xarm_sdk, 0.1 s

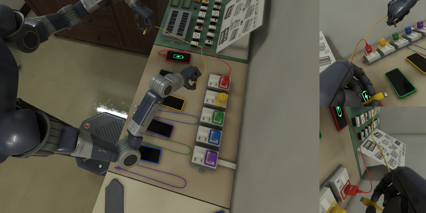R 668 -169 204, 60 -41 -69, 58 81 3, 2, tips 19 34 107, 18 57 108, 7 46 63, -10 44 56, -22 42 51. L 582 214 202, -12 -40 -91, -65 72 -23, 2, tips 19 -33 107, 19 -55 109, 7 -46 62, -10 -43 56, -22 -42 51. Base. Camera 373 -460 920, 12 34 -93, 90 -42 -4
right.set_servo_cartesian([668.0, -169.0, 204.5, 177.7, 46.7, 142.7])
right.set_gripper_position(17)
right.move_thumb(18.8, 34.4, 106.7)
right.move_index(18.5, 56.9, 107.7)
right.move_middle(6.7, 45.7, 62.5)
right.move_ring(-9.8, 43.7, 55.6)
right.move_little(-22.2, 41.6, 50.6)
left.set_servo_cartesian([581.7, 214.2, 202.4, -166.0, -20.2, -142.8])
left.set_gripper_position(21)
left.move_thumb(19.2, -33.0, 107.3)
left.move_index(19.1, -55.1, 108.6)
left.move_middle(6.5, -45.6, 62.2)
left.move_ring(-9.9, -43.1, 56.0)
left.move_little(-22.4, -41.6, 51.0)
base.move(0.0, 0.0, 0.0)

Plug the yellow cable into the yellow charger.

right.set_servo_cartesian([711.9, -193.5, 185.1, 176.6, 52.8, 140.8])
right.set_gripper_position(0)
right.move_thumb(21.7, 58.3, 90.6)
right.move_index(23.6, 35.9, 90.5)
right.move_middle(6.7, 45.7, 62.6)
right.move_ring(-9.9, 43.7, 55.6)
right.move_little(-21.8, 41.5, 50.5)
left.set_servo_cartesian([598.8, 190.1, 182.5, -165.4, -19.9, -141.0])
left.set_gripper_position(0)
left.move_thumb(19.3, -43.1, 102.2)
left.move_index(21.5, -41.3, 98.7)
left.move_ring(-10.0, -43.2, 56.1)
left.move_little(-21.6, -42.2, 50.2)
base.move(0.0, 0.2, 0.0)
